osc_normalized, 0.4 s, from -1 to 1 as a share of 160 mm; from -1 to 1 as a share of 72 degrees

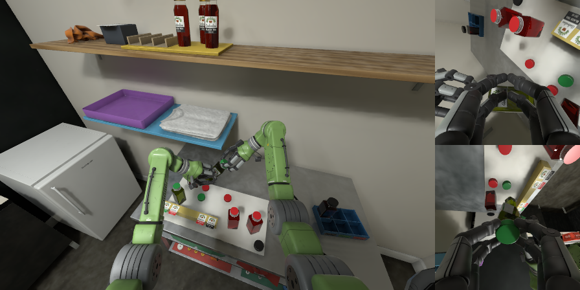R 626 -56 290, 1 70 -71, -100 8 6, 21, tips 19 -18 146, 18 19 146, -18 20 146, -18 -20 146. L 573 9 250, 18 -70 -70, -7 70 -71, 0, tips 19 6 146, 18 -7 146, -18 -7 147, -18 7 147. Base. Camera 120 -2 830, 76 -2 -65, -3 -100 0

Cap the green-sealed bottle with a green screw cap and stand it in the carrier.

[0.000, 0.000, 0.000, 0.000, 0.000, 0.000, 0.91, 0.000, 0.000, 0.000, 0.000, 0.000, 0.000, 0.000, 0.000, 0.000, 0.000, 0.000, 0.000, 0.042, -0.032, -0.003, 0.063, 0.078, 0.071, 1.00, 0.000, 0.000, 0.000, 0.000, 0.000, 0.000, 0.000, 0.000, 0.000, 0.000, 0.000, 0.000, 0.000, 0.000, 0.000]
